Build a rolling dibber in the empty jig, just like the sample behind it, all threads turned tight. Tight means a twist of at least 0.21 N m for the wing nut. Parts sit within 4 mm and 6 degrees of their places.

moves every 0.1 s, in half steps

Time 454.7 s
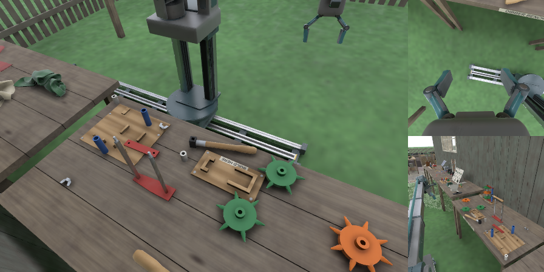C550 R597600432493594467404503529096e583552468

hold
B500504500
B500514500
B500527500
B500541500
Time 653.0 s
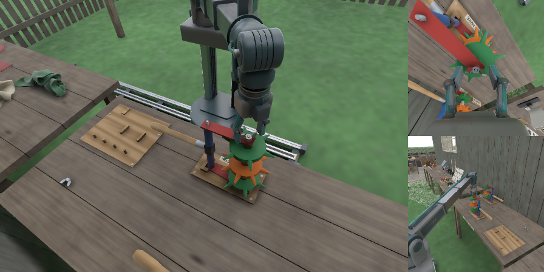C550 R524609342500600500590500543055e521557367

R500500500500340500500
R500500500500340500500
R500500500500340500500
R500500500500340500500
R500500500500340500500
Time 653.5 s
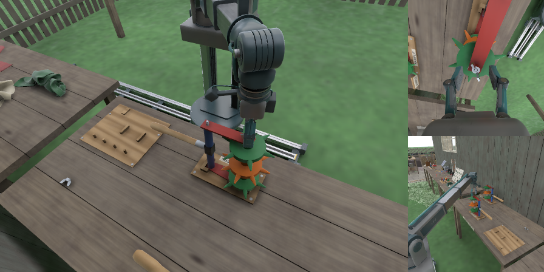C550 R524609342500600500508500600055e521557367

R500500500500340500500
R500500500500340500500
R500500500500340500500
R500500500500340500500
R500500500500346500500
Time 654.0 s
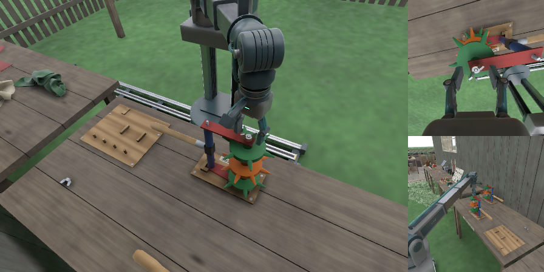C550 R524609342500600500417500556055e521557367

R500500500500386500500
R500500500500432500481
hold
hold
hold
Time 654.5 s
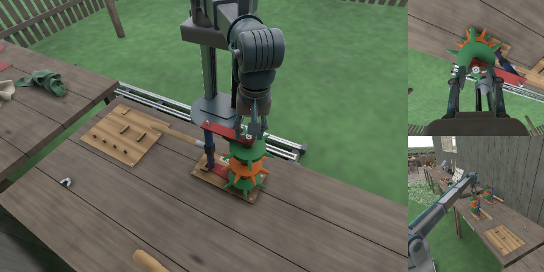C550 R524609342500600500400500510042e521557367

hold
hold
hold
R500500500500500500490
hold
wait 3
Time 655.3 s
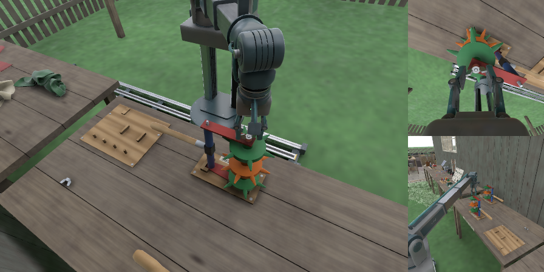C550 R524609342500600500400500509041e521557367

R500500500500546500500
R500500500500594500500
R500500500500634500500
R500500500500650500500
R500500500500656500500
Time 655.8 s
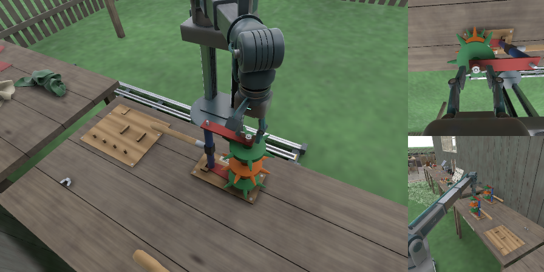C550 R524609342500600500420500560041e521557367

R500500500500658500500
R500500500500660500500
R500500500500660500500
R500500500500660500500
R500500500500660500500
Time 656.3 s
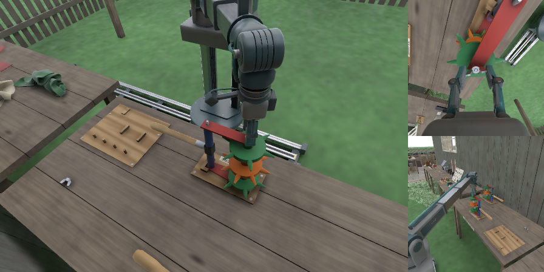C550 R524609342500600500512500599041e521557367

R500502500500660500500
R500502500500660500500
R500502500500660500500
R500502500500660500500
R500502500500660500500
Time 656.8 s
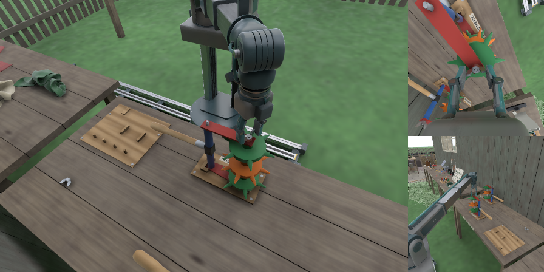C550 R524609342500600500592500539041e521557367

R500502500500660500500
R500502500500660500500
R500502500500662500500
R500502500500662500500
R500502500500660500500
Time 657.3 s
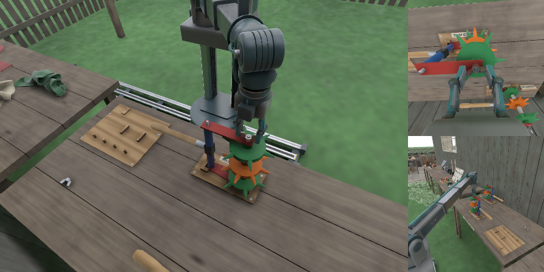C550 R524609342500600500579500439041e521557367

R500502500500660500500
R500502500500660500500
R500502500500660500500
R500502500500660500500
R500502500500660500500
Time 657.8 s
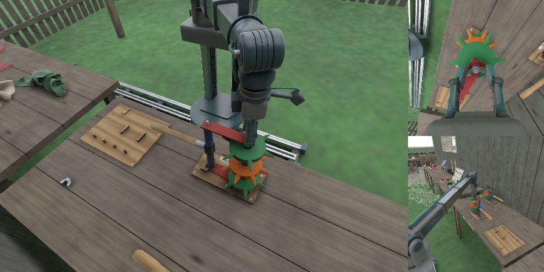C550 R524609342500600500486500401041e521557366

R500502500500660500500
R500502500500660500500
R500502500500652500500
R500502500500614500500
R500502500500568500500
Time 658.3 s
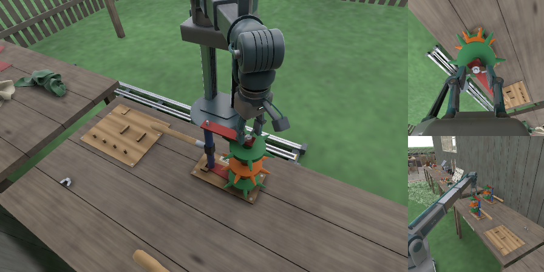C550 R524609342500600500409500458041e521557366

hold
hold
hold
hold
R500500500500500500513
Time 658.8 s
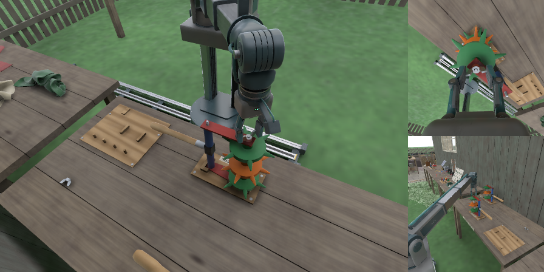C550 R524609342500600500404500471041e521557366

hold
hold
R500500500
R500500500500492500500
R500500500500454500500
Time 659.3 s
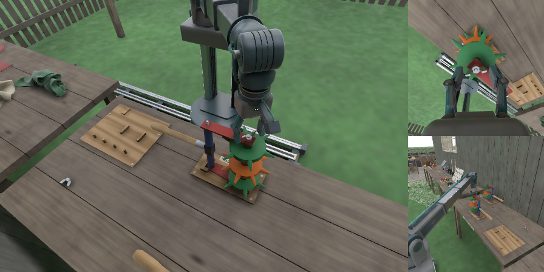C550 R524609342500600500404500471055e521557367

R500500500500408500500
R500500500500372500500
R500500500500352500500
R500500500500346500500
R500500500500342500500
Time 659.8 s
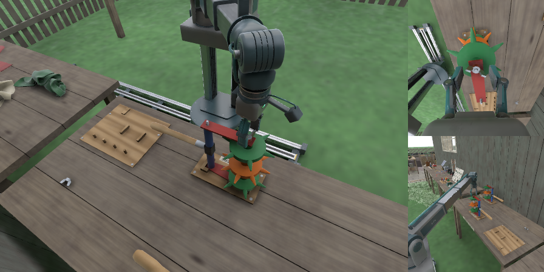C550 R524609342500600500450500413055e521557367

R500500500500342500500
R500500500500342500500
R500500500500342500500
R500500500500342500500
R500500500500342500500
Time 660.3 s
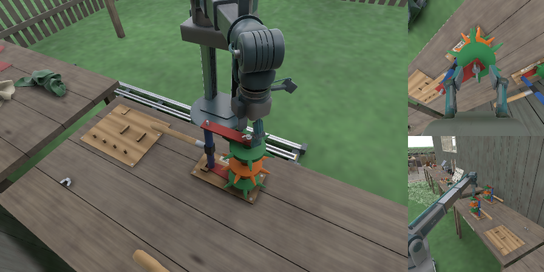C550 R524609342500600500550500413055e521557367

R500500500500342500500
R500500500500342500500
R500500498500342500500
R500500498500342500500
R500500500500348500500
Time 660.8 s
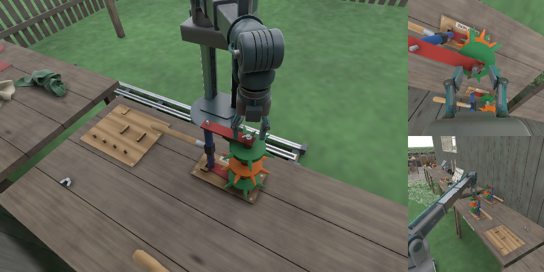C550 R524609342500600500600500499055e521557367

R500500500500388500500
R500500500500432500481
R500500500
hold
hold
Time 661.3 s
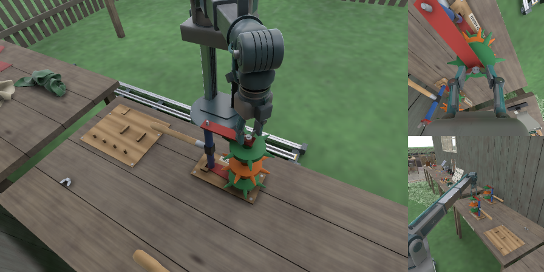C550 R524609342500600500588500547043e521557367

hold
hold
R500500500500508500500
R500500500500546500490
R500500500500592500500
R500500500500630500500
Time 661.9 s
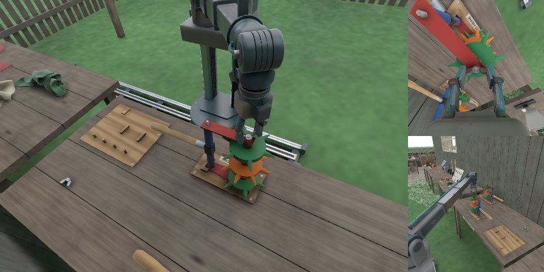C550 R524609342500600500595500531042e521557367

R500500500500648500500
R500500500500654500500
R500500500500656500500
R500502500500658500500
R500502500500658500500
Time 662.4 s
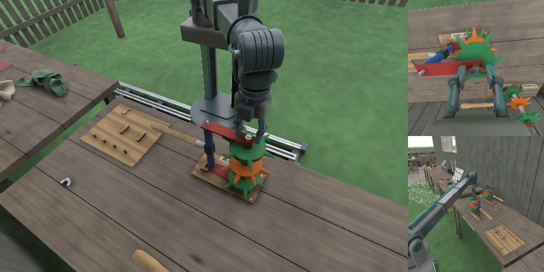C550 R524609342500600500578500437042e521557367

R500502500500658500500
R500502500500658500500
R500502500500658500500
R500502500500660500500
R500502500500660500500
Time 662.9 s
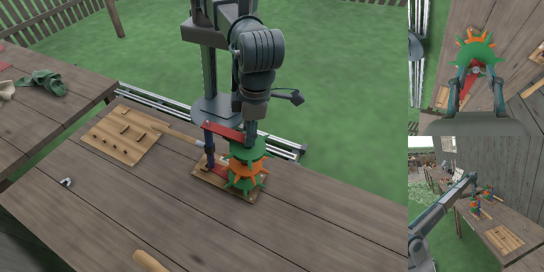C550 R524610342500600500485500401042e521557367

R500502500500660500500
R500502500500658500500
R500502500500650500500
R500502500500612500500
hold
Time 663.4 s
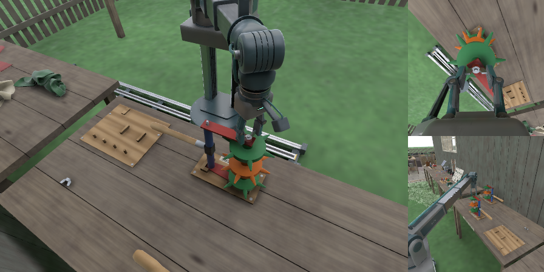C550 R524610342500600500409500459042e521557366

R500500500500530500500
hold
hold
hold
hold
R500500500500500500513
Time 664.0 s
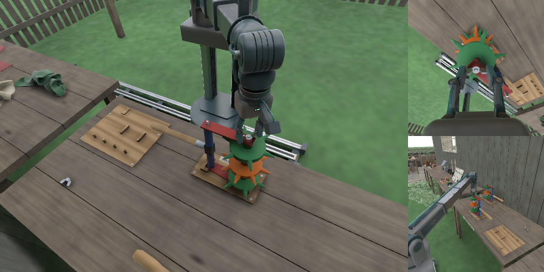C550 R524610342500600500404500471042e521557366

hold
hold
hold
hold
hold
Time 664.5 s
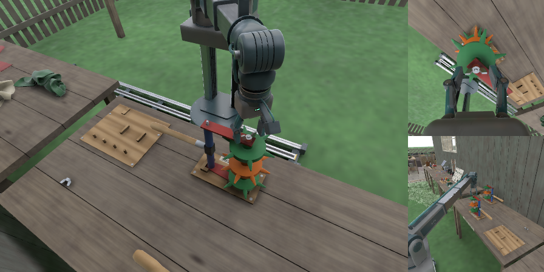C550 R524610342500600500404500471055e521557366

R500500500500492500500
R500500500500454500500
R500500500500408500500
R500500500500372500500
R500500500500352500500
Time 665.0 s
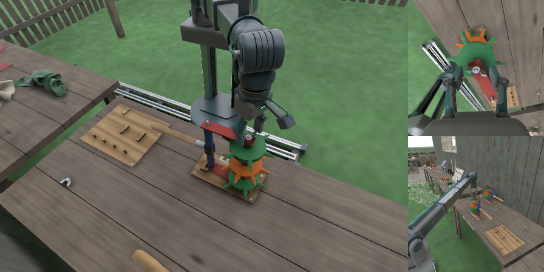C550 R524610342500600500427500432055e521557367

R500500500500346500500
R500500500500342500500
R500500500500342500500
R500500500500342500500
R500500500500342500500
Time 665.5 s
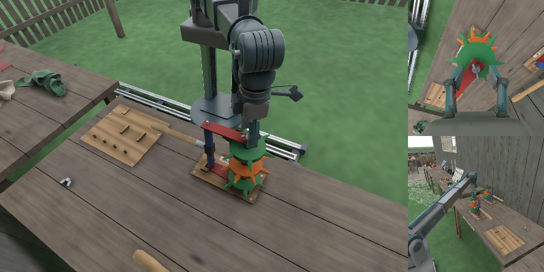C550 R524610342500600500521500402055e521557367

R500500500500342500500
R500500500500342500500
R500500500500342500500
R500500500500342500500
R500500500500342500500
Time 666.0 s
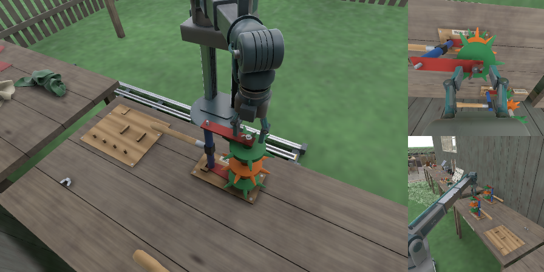C550 R524610342500600500595500468055e521557367

R500500500500342500500
R500500500500350500500
R500500500500388500500
R500500500500432502478
hold
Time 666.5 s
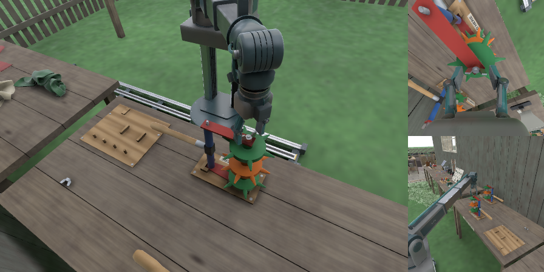C550 R524610342500600500590500544055e521557367

hold
hold
hold
hold
R500502500500508500500
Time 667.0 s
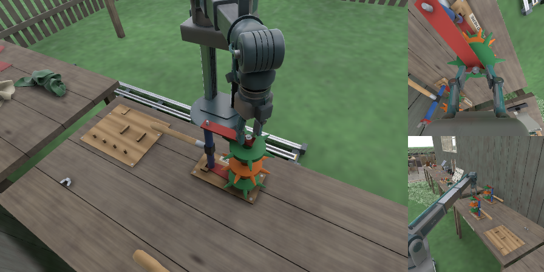C550 R524610342500600500588500547042e521557367

R500502500500542500500
R500502500500582500500
R500502500500616500500
R500502500500632500500
R500502500500640500500
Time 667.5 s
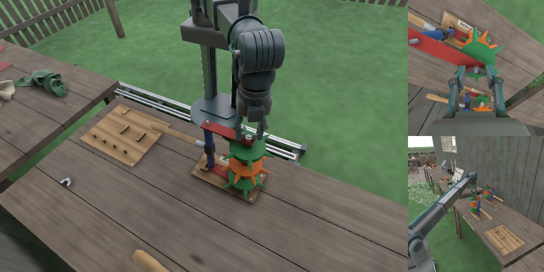C550 R524610342500600500599500490042e522557367

R500502500500642500500
R500502500500642500500
R500502500500642500500
R500502500500642500500
R500502500500642500500
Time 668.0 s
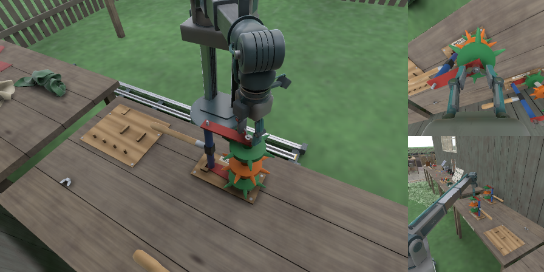C550 R524610342500600500551500414042e522557366

R500502500500642500500
R500502500500640500500
R500502500500624500500
R500502500500606500500
R500502500500592500500
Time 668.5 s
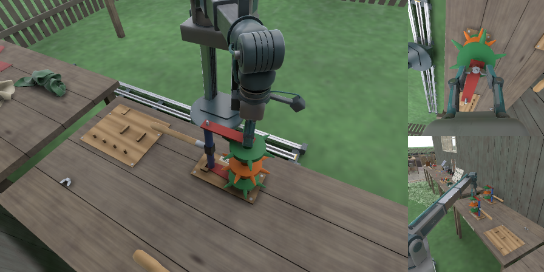C550 R524610342500600500471500404042e521557366

R500502500500580500500
R500502500500558500500
hold
R500502500500516500500
hold
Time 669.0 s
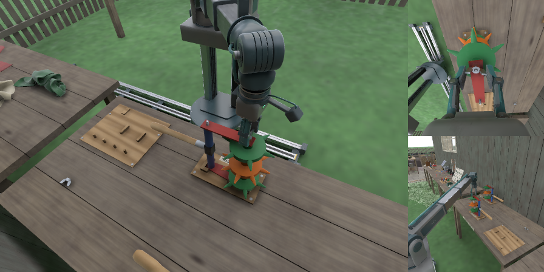C550 R524610342500600500444500417042e521558366

hold
hold
R500502500500502500513
hold
hold
hold
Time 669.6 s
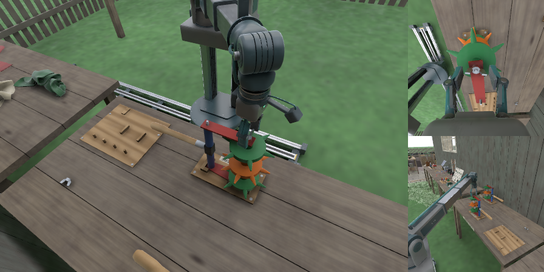C550 R524610342500600500442500418055e521558366

hold
hold
R496474499500498500509
R484454498500496500500
R447448495500484500500
R408460492500472500500
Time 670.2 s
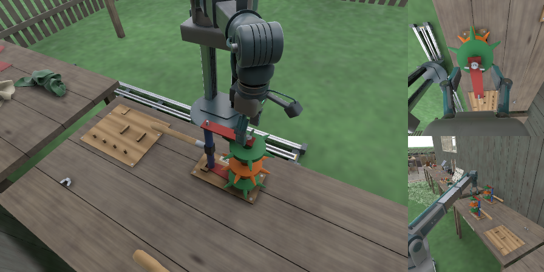C550 R522605342500600500444500417064e519553366

R376484491500462500500
R358504491500456500500
R352518492500454500500
R348526492500452500500
R348532494500452500500
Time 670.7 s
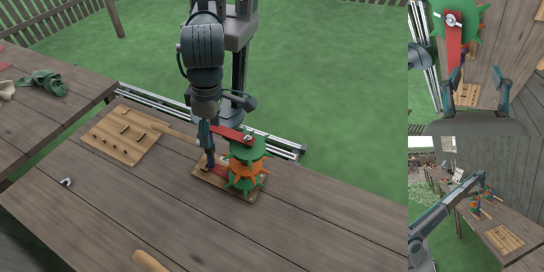C550 R496605340500600500469500405064e496553364

R350536496500450500500
R350538498500450502500
R353542500500452502500
R353546502500452502500
R353550502500452500500
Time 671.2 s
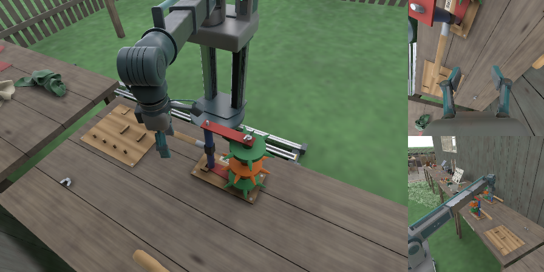C550 R467612340500600501501501400064e471560364

R353552504500452500500
R355554505498452500500
R358556509498452500500
R358560509500454500500
R358560511500454500500
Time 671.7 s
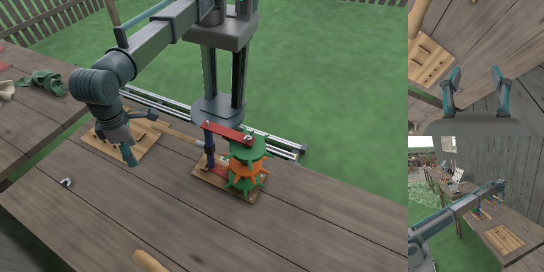C550 R440623341500600500532500405064e446569365

R358562511500454500500
R360564511500454500500
R360562511500454502500
R360562511500454502500
R358562511500454502500
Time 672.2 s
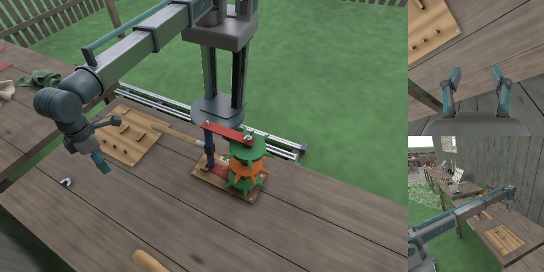C550 R413635343500600500559500419064e422580366

R358560511500454500500
R358560511500454500500
R358560509500454500500
R358560509500454500500
R358558509498454500500
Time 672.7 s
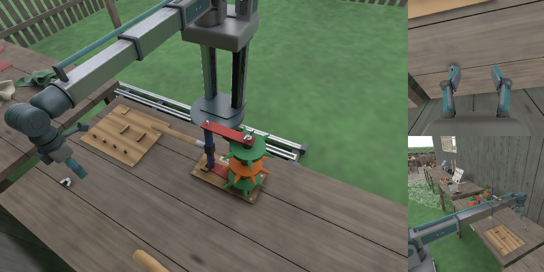C550 R386646345500600501581500441064e397590367

R364556508498456500500
R380548508498462502500
R402538507500470502500
R438526504500480502500
R466514503
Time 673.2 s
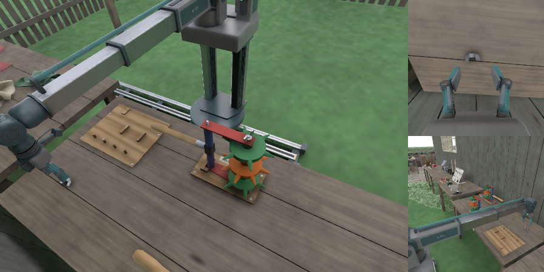C550 R364655346500600500593500462064e377598367

hold
hold
hold
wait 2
R500520500
R500540500
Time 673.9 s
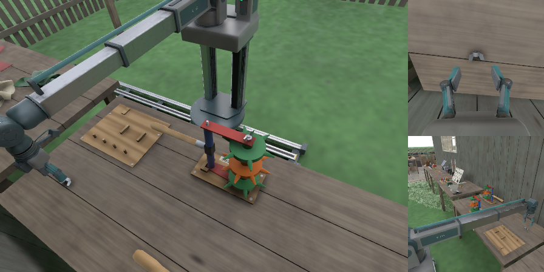C550 R362656346500600500593500464064e376599367

R500564500
R500576498
R500570498
R502558500
R500534500
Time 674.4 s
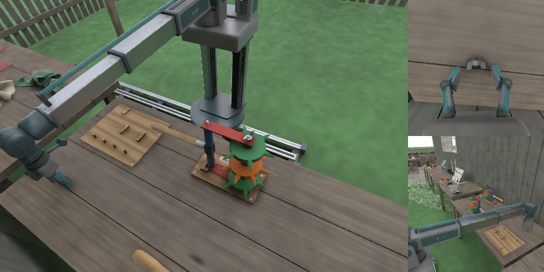C550 R362668346500600500593500464064e376610367

hold
R500508500
R500504500500500500460
R500502500500500500460
R500500500500500500460
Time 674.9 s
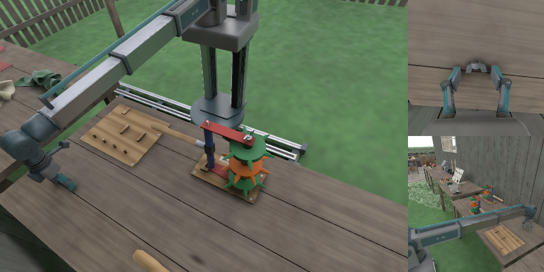C550 R362671346500600500593500464060e376612367

R500500500500500500460
R500500500500500500460
R500500500500500500490
R500500500500500500490
R500500500500500500490
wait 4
R504476501
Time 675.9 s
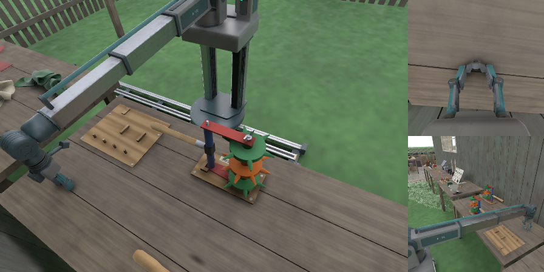C550 R362671346500600500593500464042e376612367

R512452500496498501500
R533428504492496503500
R555420505485492506500
R578420508479490507500
R594424510475488509500
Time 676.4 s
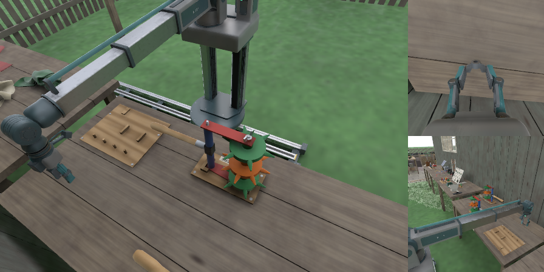C550 R371658347497600492595500467042e384602371

R607428512471486510500
R614430511469484510500
R623430512465484511500
R627430513461482509500
R633428512459480510500
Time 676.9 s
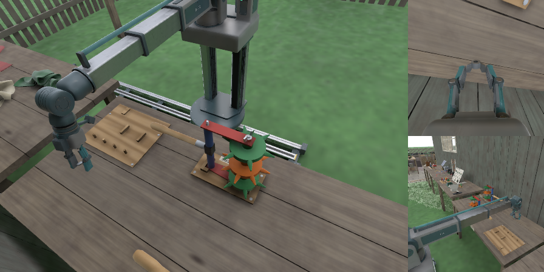C550 R393644349492595470597501477042e407592386

R637428514455478508500
R639428514453478508500
R641428513450478507500
R643426513450476507500
R643428513448474505500
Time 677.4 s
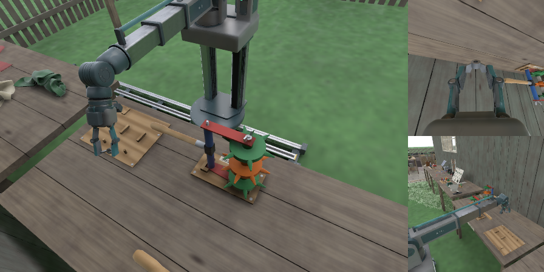C550 R420630351494581441600502492042e431586406

R643428515448474503500
R643428515446474501500
R643426515445474499500
R643426515445474497500
R643426515445474495500
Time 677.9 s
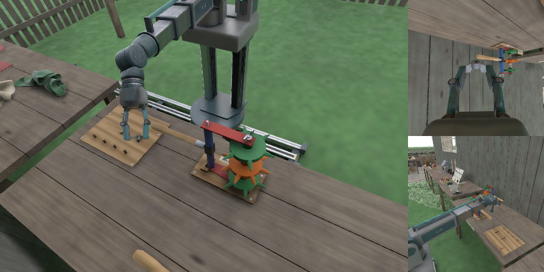C550 R448616354506555417600502509042e451586423

R646428517445474493500
R648434518446474491500
R650440518446474489500
R650450518448476489500
R650458518450478487500
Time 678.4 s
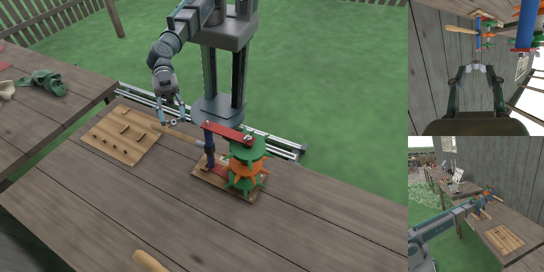C550 R476605357523523405597503524042e467591434

R640474518454480488500
R621490516462484489500
R586508511473488492500
R553520507483492494500
hold
